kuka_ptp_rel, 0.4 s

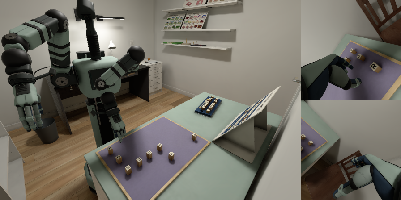R joints 165 -13 -38 115 -39 -18 -2, 482 -294 302, 0 0 -100, 100 0 0, 81, tips 13 -10 103, 18 89 104, 3 90 105, -11 90 102. L joints 118 -9 61 103 68 14 24, 468 -42 88, 1 1 -100, -100 -7 -1, 20, tips 12 -17 104, 13 -62 105, 5 -36 62, -8 -34 55. Torso joints 692. Base. Camera 1002 -182 561, -76 46 -45, 52 85 -1

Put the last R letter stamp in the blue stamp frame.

R: PTP_REL {A1 -0.09, A2 -0.01, A3 0.02, A4 0.12, A5 0.03, A6 0.19, A7 -0.06}
L: PTP_REL {A1 -1.12, A2 -6.56, A3 1.03, A4 -7.37, A5 0.85, A6 -2.48, A7 -0.91}
L: GRIP(20.3)
SET_torso({t1 1.0})
